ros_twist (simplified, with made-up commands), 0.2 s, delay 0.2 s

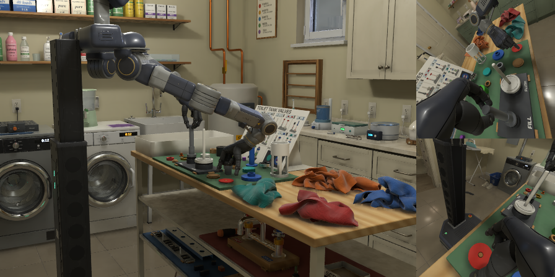R 418 -316 62, -40 -14 -91, -33 94 0, 54, tips 15 -2 125, 15 91 128, 6 44 74, -9 40 66, -21 39 59. L 440 44 197, 0 1 -100, -54 84 1, 13, tips 16 -33 124, 24 -61 125, 6 -61 125, -10 -41 58, -21 -40 52. Base. Camera -468 -1840 451, 46 87 -15, 88 -47 0

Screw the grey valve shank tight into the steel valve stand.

right_twist: {linear: {x: 0.000, y: 0.000, z: 0.000}, angular: {x: 0.00, y: 0.00, z: 0.00}}
right_gripper: {position: 0.055}
right_thumb: {thumb_x: 0.000, thumb_y: 0.000, thumb_z: 0.000}
right_index: {index_x: 0.000, index_y: 0.000, index_z: 0.000}
right_middle: {middle_x: 0.000, middle_y: 0.000, middle_z: 0.000}
right_ring: {ring_x: 0.000, ring_y: 0.000, ring_z: 0.000}
right_little: {little_x: 0.000, little_y: 0.000, little_z: 0.000}
left_twist: {linear: {x: -0.003, y: 0.001, z: 0.000}, angular: {x: -0.03, y: 0.01, z: -1.28}}
left_gripper: {position: 0.000}
left_thumb: {thumb_x: 0.000, thumb_y: 0.000, thumb_z: 0.000}
left_index: {index_x: 0.000, index_y: 0.000, index_z: 0.000}
left_middle: {middle_x: 0.000, middle_y: 0.000, middle_z: 0.000}
left_ring: {ring_x: 0.000, ring_y: 0.000, ring_z: 0.000}
left_little: {little_x: 0.000, little_y: 0.000, little_z: 0.000}
cmd_vel: {linear: {x: 0.000, y: 0.000}, angular: {z: 0.00}}
